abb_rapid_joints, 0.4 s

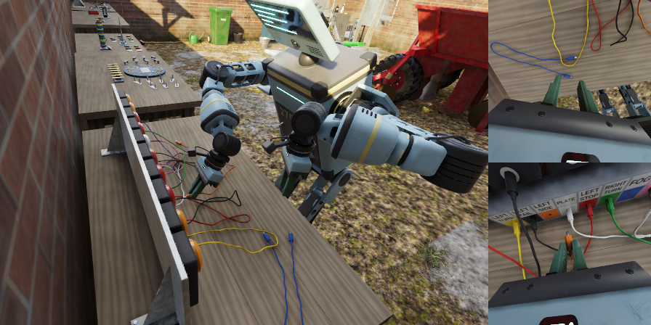R joints 120 -7 -116 79 -116 66 -81, 570 86 78, 56 -1 -83, -1 -100 0, 12. L joints 147 73 -110 130 -79 89 -149, 381 319 229, 8 -3 -100, -42 -91 0, 32. Torso joints 424. Base. Camera 782 734 686, -43 -70 -57, -88 47 9
T_ROB_R: MoveAbsJ [120.4,-6.8,-116.3,79.2,-116.0,65.6,-81.3], vmax, fine, tool0;
T_ROB_R: g_MoveTo 11.8;
T_ROB_L: MoveAbsJ [146.9,73.3,-109.8,130.3,-78.8,88.6,-149.4], vmax, fine, tool0;
T_ROB_L: g_MoveTo 31.8;
Set_torso [423.9];
Set_base [0.0,0.0,0.0];

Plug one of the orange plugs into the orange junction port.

T_ROB_R: MoveAbsJ [112.2,-15.5,-117.2,56.2,-114.3,59.8,-92.7], vmax, fine, tool0;
T_ROB_R: g_MoveTo 0.0;
Set_base [0.0,-0.1,0.0];
